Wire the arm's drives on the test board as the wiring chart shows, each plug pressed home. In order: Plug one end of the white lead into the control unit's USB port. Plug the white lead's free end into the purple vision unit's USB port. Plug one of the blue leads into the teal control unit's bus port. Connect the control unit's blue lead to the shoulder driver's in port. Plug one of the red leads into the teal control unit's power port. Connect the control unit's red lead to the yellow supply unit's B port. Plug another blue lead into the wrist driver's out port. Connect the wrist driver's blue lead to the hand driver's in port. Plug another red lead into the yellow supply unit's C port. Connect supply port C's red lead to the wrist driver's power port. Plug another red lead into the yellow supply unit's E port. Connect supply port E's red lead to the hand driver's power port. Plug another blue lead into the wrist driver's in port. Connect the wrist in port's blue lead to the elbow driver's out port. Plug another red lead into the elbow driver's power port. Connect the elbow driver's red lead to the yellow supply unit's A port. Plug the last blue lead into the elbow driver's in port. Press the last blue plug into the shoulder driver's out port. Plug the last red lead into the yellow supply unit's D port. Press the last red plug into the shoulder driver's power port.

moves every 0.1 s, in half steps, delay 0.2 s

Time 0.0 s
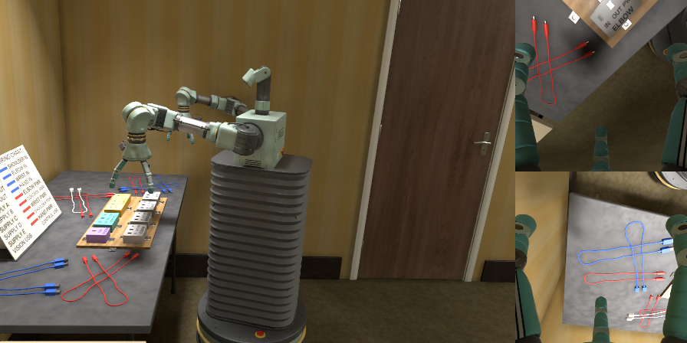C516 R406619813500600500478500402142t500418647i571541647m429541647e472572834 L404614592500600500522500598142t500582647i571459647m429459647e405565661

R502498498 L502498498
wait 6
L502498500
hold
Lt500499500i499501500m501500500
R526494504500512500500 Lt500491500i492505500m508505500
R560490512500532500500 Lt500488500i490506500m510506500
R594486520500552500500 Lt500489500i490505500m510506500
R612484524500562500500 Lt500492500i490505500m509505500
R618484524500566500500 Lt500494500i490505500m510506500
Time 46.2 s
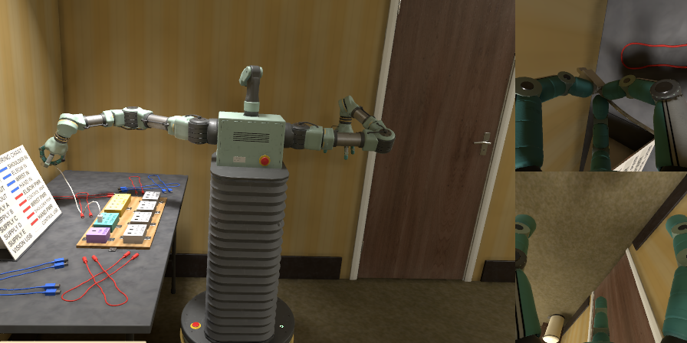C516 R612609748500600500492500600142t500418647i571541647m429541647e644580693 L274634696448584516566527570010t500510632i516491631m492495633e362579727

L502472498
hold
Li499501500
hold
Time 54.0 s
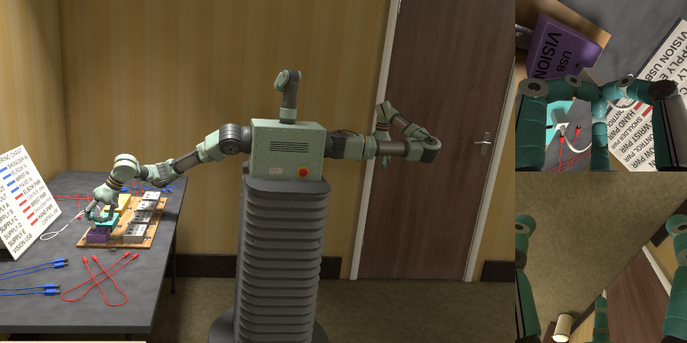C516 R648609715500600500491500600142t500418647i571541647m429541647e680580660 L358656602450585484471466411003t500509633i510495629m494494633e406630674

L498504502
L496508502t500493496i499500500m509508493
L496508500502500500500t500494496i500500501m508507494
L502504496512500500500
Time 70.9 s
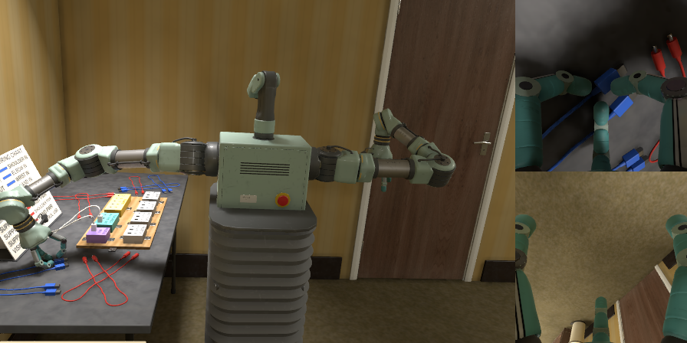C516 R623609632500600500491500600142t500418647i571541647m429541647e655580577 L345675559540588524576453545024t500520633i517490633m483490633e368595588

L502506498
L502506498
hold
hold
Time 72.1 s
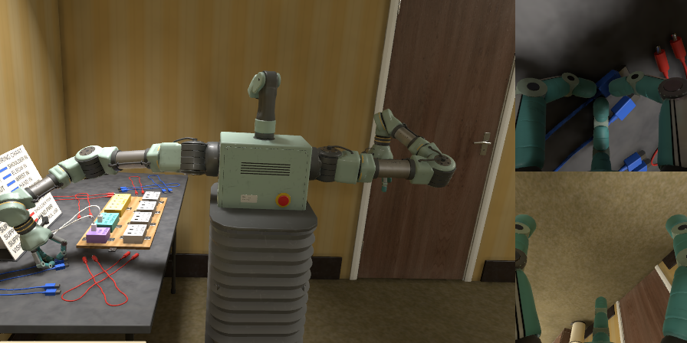C516 R624610632500600500491500600142t500418647i571541647m429541647e655580577 L345676559540588524576453545014t500518633i512493633m489493633e368596588

Lt500498499i496502497m503502497
Lt500496499i495502496m505502496
hold
Lt500496499
L500500500
L500496500
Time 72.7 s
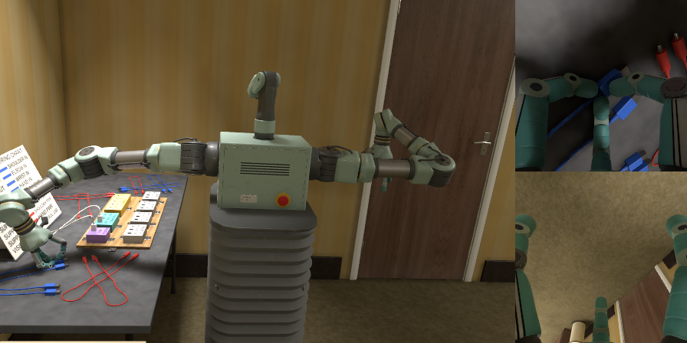C516 R623610632500600500491500600142t500418647i571541647m429541647e655580577 L345677559540588524576453545012t500518631i512494633m490495633e368596588

L500490500
L500478500
L500466500t500499500
L502454498
L502442498
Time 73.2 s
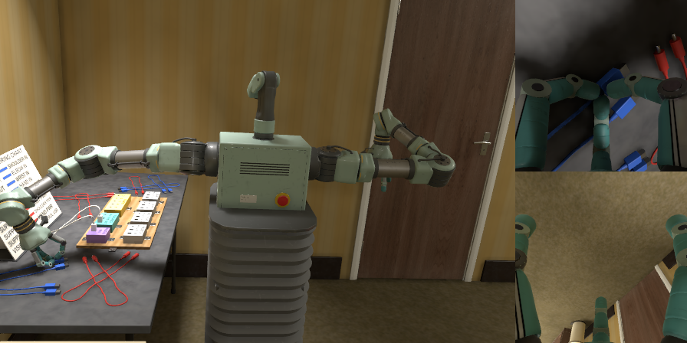C516 R623609632500600500491500600142t500418647i571541647m429541647e655580577 L344675559540588524576453545008t500515631i510495632m491496632e368595588

L502446498t500498500i496502498m504502498
L502466498
L502486498i495502498
Lm505502497
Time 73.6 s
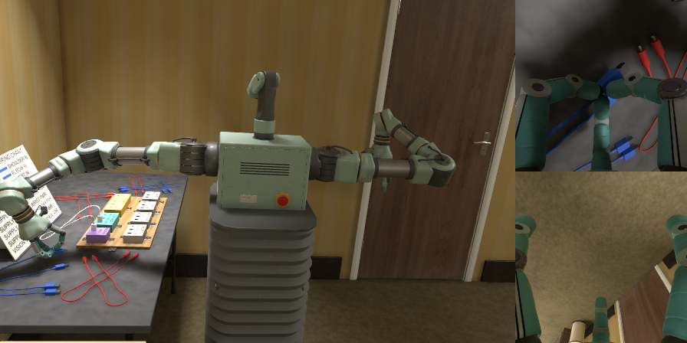C516 R623609632500600500491500600142t500418647i571541647m429541647e655580577 L344666559540589524576453545007t500515631i509495632m491496632e368590591

Lt500498499
Lt500498500i495502497
L502478498t500497499i492503495m508503495
L502446498t500496498i490504493m510504493
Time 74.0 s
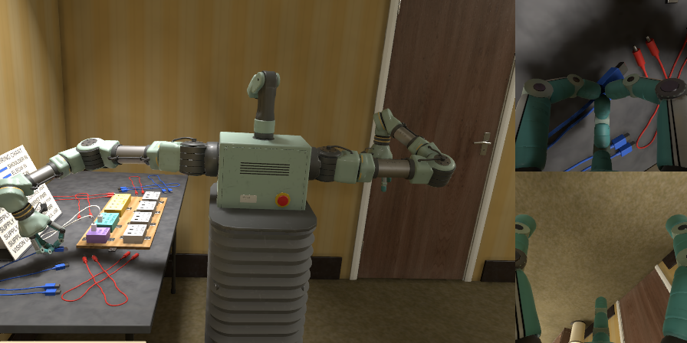C516 R623609632500600500491500600142t500418647i571541647m429541647e655580577 L345665559540588524576453545006t500513631i509496632m491496632e368590591

L506414506492494502500t500496498i490505493
L514398516480486504500t500496498m511505493
L528402534470478506500
L544418552462470508500i490503493
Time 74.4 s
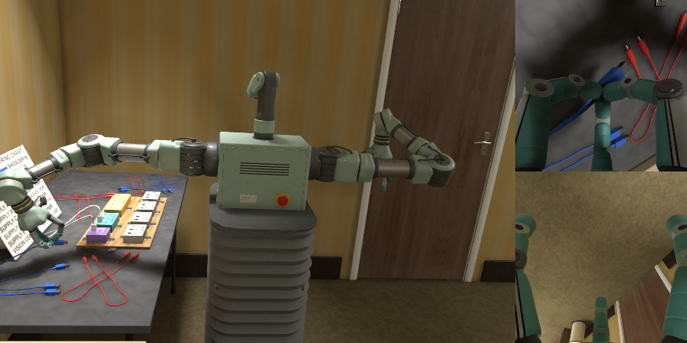C516 R623609632500600500491500600142t500418647i571541647m429541647e655580577 L345657559540589523576454547003t500510629i509497632m492498632e368586594

L558444568460468510500t500498500
L566468578460466510500e588516640
L570484582460466512500i489503493m511503493
L572494584460464514500t500497499
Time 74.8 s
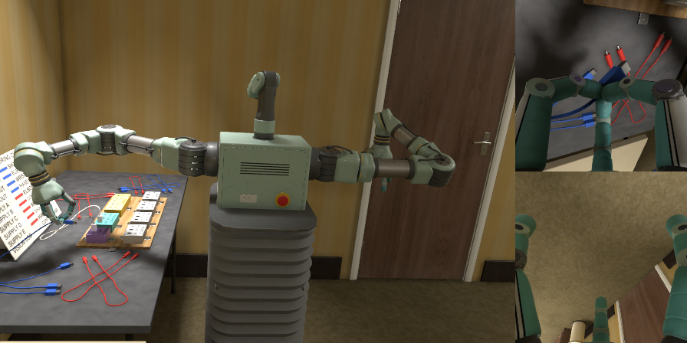C516 R623609632500600500491500600142t500418647i571541647m429541647e655580577 L351642567532594509568471567002t500509629i509498632m492498633e377580615

L570498586460464516500
L566498588462464518500i488504493
L554498592464466520500
L538498600466466522500m512504492
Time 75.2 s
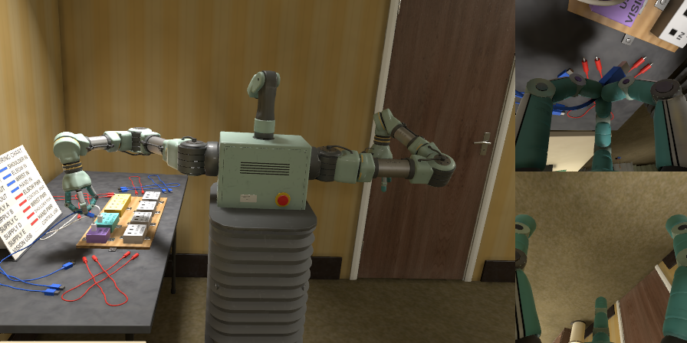C516 R623609632500600500491500600142t500418647i571541647m429541647e655580577 L364640582522597490552496585002t500509630i509498633m492498633e398586639

L516500604466466524500e624520556
L494500606466466526500t500497498i488504492e600518538
L474502602468466528500e574516524
L458504600468466530500e544512512
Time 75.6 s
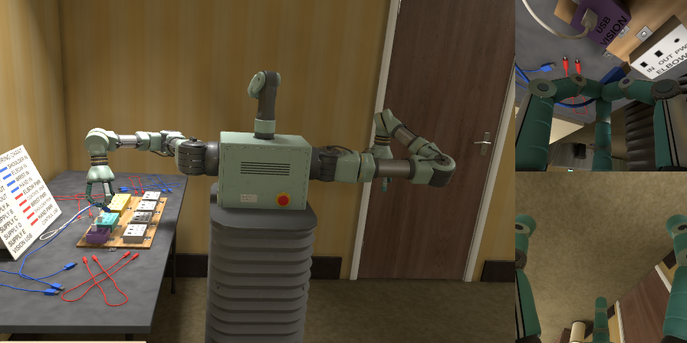C516 R624610632500600500491500600142t500418647i571541647m429541647e655580577 L372640600513595472531523592001t500509630i508498633m492498633e423589653

L452512592470468532500t500496498
L454526584474470532500
L464542564482478524500
L476550540490488514500
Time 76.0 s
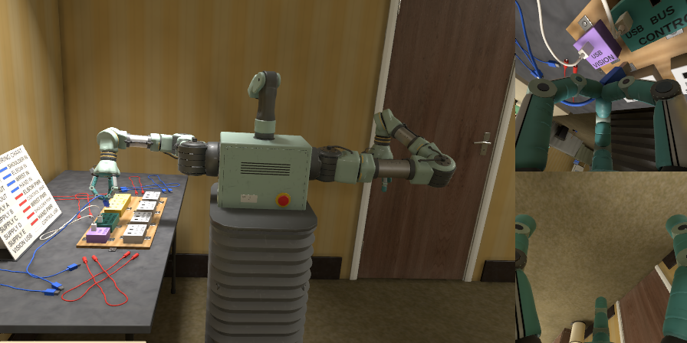C516 R624610632500600500491500600142t500418647i571541647m429541647e655580577 L366641618503589454505546589001t500509630i508498633m492498633e432592656

L488544516
L496526504
hold
hold
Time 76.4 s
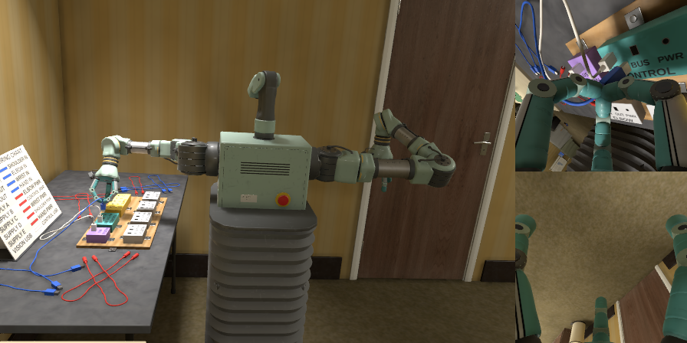C516 R624610632500600500491500600142t500418647i571541647m429541647e655580577 L361649627498584446491554584001t500509630i508498634m492498634e431597655

hold
hold
hold
hold
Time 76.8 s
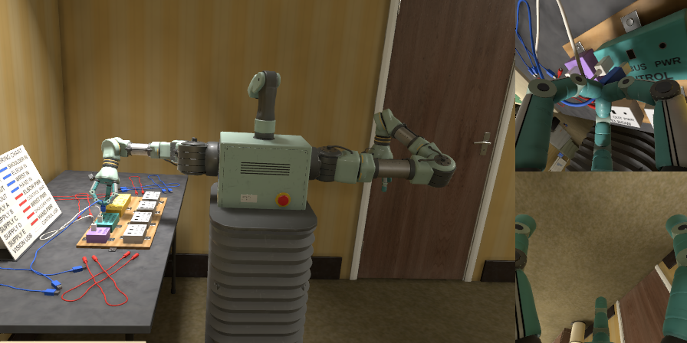C516 R624610632500600500491500600142t500418647i571541647m429541647e655580577 L361650628498584447491553584001t500509630i508498634m492498634e431598655

L498508502496500508500
L498518504492500516500
L498522504492500518500
L498518502494500512500
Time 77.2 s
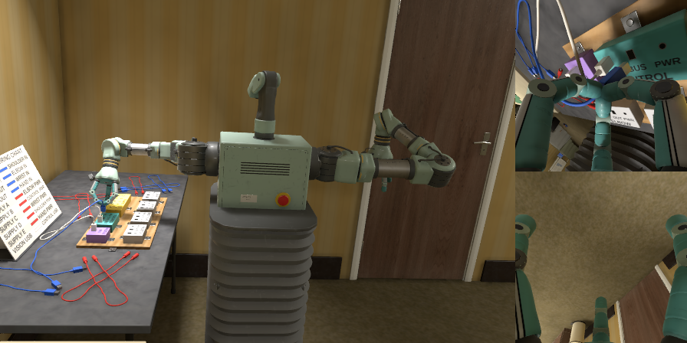C516 R624610632500600500491500600142t500418647i571541647m429541647e655580577 L360651628497584446490553584001t500509630i508498634m492498634e432599655

L498512498
L500510494
L502506492500500502500
L504506494
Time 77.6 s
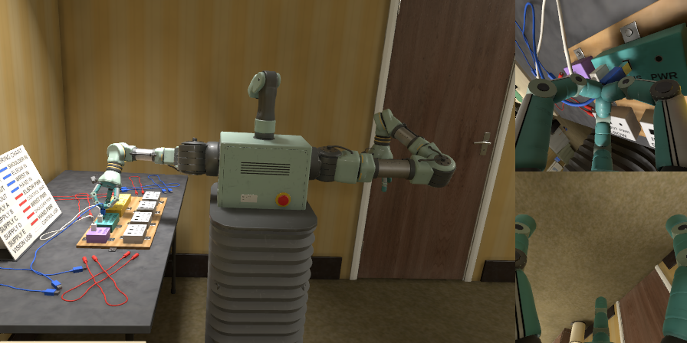C516 R624610632500600500491500600142t500418647i571541647m429541647e655580577 L360654629490581442486556582001t500509630i508498634m492498634e435604655

L504504496
L504504494
L502504494
L500506494500500498500
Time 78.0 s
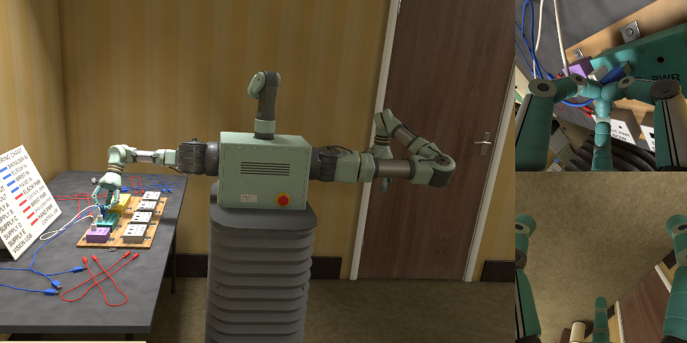C516 R624610632500600500491500600142t500418647i571541647m429541647e655580577 L361656628489581442485556582001t500509630i508498634m492498634e437606655

L494504500502500488500m513504491
L488502506502500478500
L484500512502500476500
L484502514502502478500
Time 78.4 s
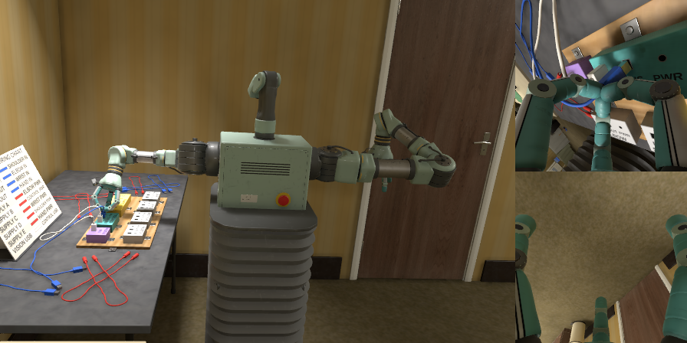C516 R624610632500600500491500600142t500418647i571541647m429541647e655580577 L361656627491581443486556582001t500508630i508498634m492498634e436606654

L488504516504502484500
L492504516506500490500
L496506510516500496500
L496506504528500500500
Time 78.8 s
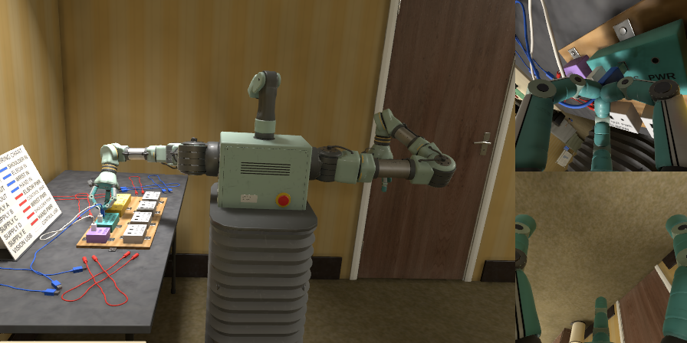C516 R624610632500600500491500600142t500418647i571541647m429541647e655580577 L359656629501582443494557582001t500508630i508497634m492497634e427600653

L498504498536500502500
L498502498538500502500i487505491m513505491
L500502496538500502500
L500502498540500502500
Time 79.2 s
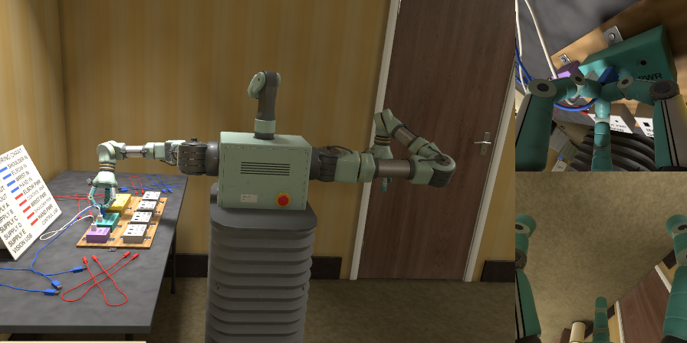C516 R624610632500600500491500600142t500418647i571541647m429541647e655580577 L359656631503589455495545589001t500508630i508498634m492498634e426597654

L500504496540500504500
L498504496540500504500
L498504496538500502500
L498504496536500502500
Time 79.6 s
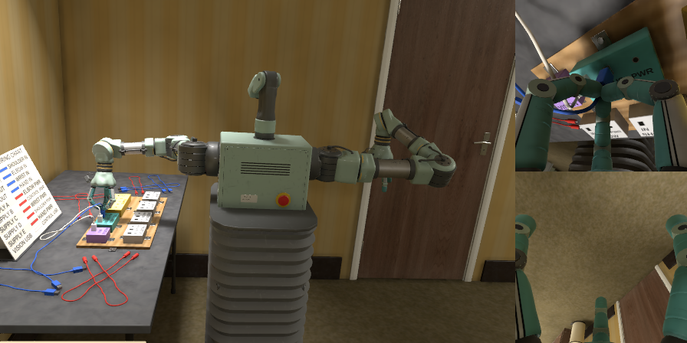C516 R624610632500600500491500600142t500418647i571541647m429541647e655580577 L359657631501597478494522597001t500508631i509498634m492498634e427593654

L498504498524500502500
hold
L498504500504500500500
hold
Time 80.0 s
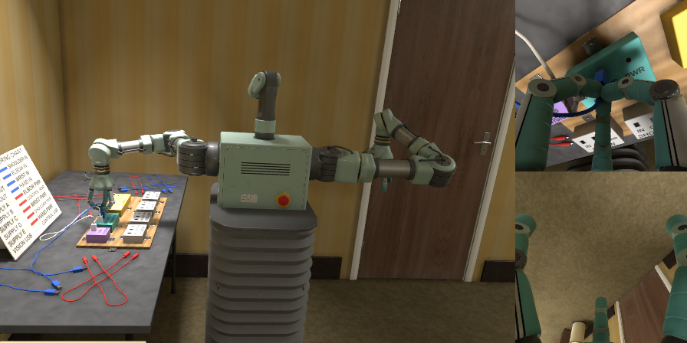C516 R624610632500600500491500600142t500418647i571541647m429541647e655580577 L359657631499600498494502600001t500508631i509498634m492498634e424588654

hold
L498506502t500495497i486505490m515506490
Lt500493495i483507487m518507487
L498510502i482507486m518507486
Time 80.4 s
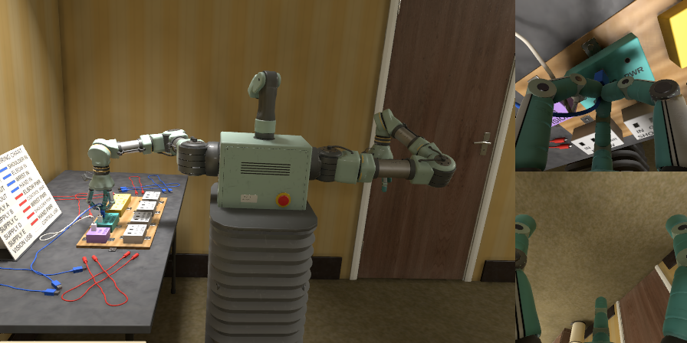C516 R624610632500600500491500600142t500418647i571541647m429541647e655580577 L359657631499600500494500600001t500509631i509498634m492498634e424588654

L498512502t500492495
L500516500
L500522500
L498526500
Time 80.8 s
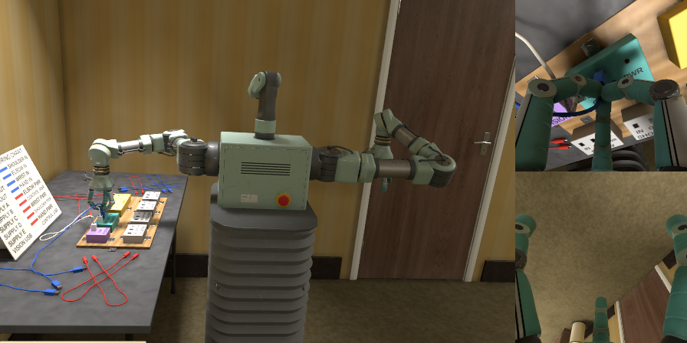C516 R624610632500600500491500600142t500418647i571541647m429541647e655580577 L359657631499600500494500600001t500508631i509498634m492498634e424588654

L498526500
L498526500
L498530500
hold
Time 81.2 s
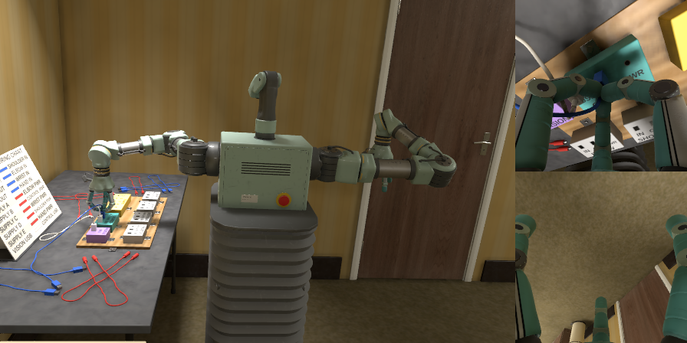C516 R624610632500600500491500600142t500418647i571541647m429541647e655580577 L359658631499600500494500600001t500508630i509498633m491498633e424589654

hold
L500520500
L500512500t500493496i482507487
L500510500t500497498i488504491m512504492
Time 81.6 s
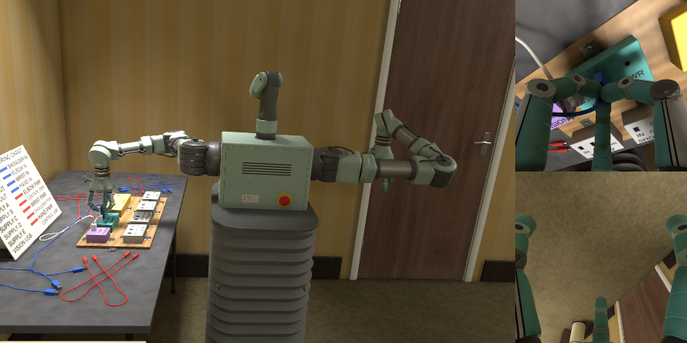C516 R624610632500600500491500600142t500418647i571541647m429541647e655580578 L359658631498600500494500600002t500508630i509498633m491498633e424590654

Lt500505501i499498497m501498497
Lt500511503i507493499m492493500
Lt500512504i509492501m491492501
Lt500508502i510492502m491493502
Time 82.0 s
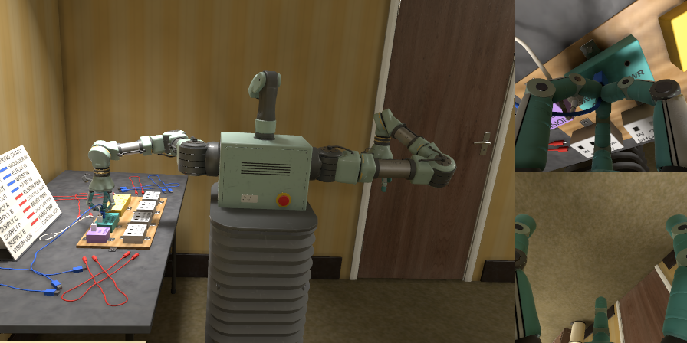C516 R624610632500600500491500600142t500418647i571541647m429541647e655580577 L359659632499600500494500600002t500509629i509498632m491498632e424589654

Lt500503500
Li503498501
Li500501500m499500500
Li498501500m501501500
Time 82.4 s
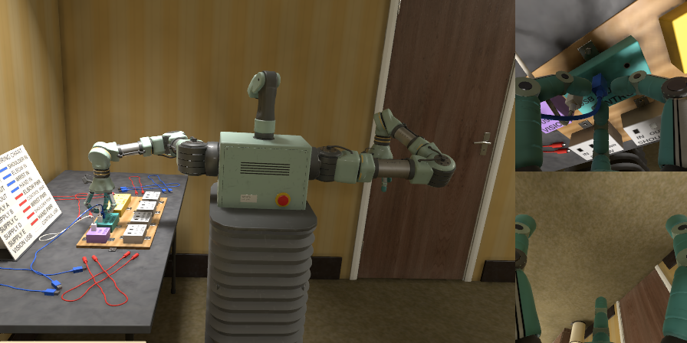C516 R624610632500600500491500600142t500418647i571541647m429541647e655580577 L359660632499600500494500600025t500520633i518489633m482490632e424590654

Lt500499500
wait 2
L498462498
L498422494502502498500
L500390482504512496500
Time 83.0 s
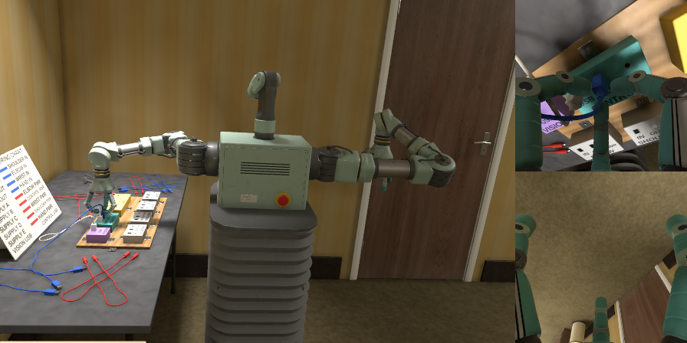C516 R624610632500600500491500600142t500418647i571541647m429541647e655580577 L359660632499600500494500600024t500520632i517490633m483490633e424590654

L502386464506522492500
L504404434508528488500e460438480
L506430404510532486500
L506462382510534488500
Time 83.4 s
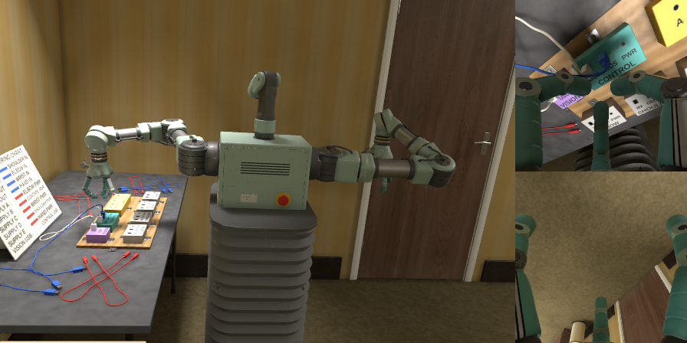C516 R624610632500600500491500600142t500418647i571541647m429541647e655580577 L359641628502600503503497600024t500520632i517490633m483490633e422578653

L506482372512534488500
L508496370512534488500
L508500368512534488500
L510500370514534490500e408516428
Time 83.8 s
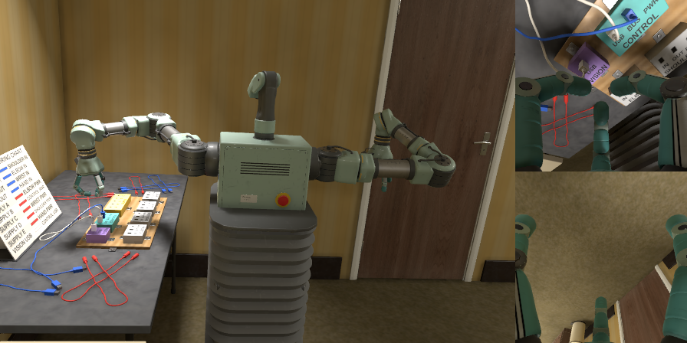C516 R624609632500600500491500600142t500418647i571541647m429541647e655580577 L360634607511599508523489597024t500520632i517490633m483490633e410572647

L508498368514532490500e410522422
L508498368514532492500
L510500368514534492500
L510500370516534492500
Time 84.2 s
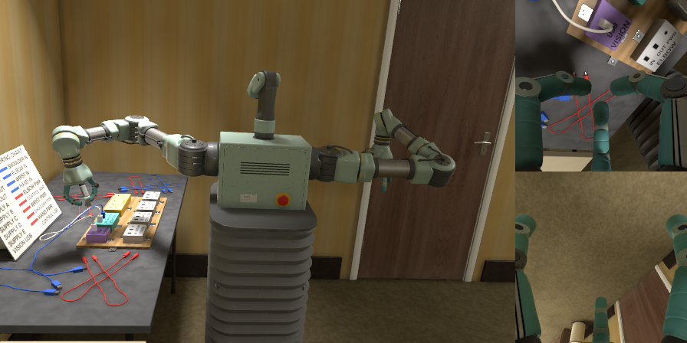C516 R623609632500600500491500600142t500418647i571541647m429541647e655580577 L362634583520597514542479588024t500520632i517490633m483490633e392574634

L510500370518532492500
L510508370518532492500
L510522376518532492500e442534384
L508552394518532494500e458546390
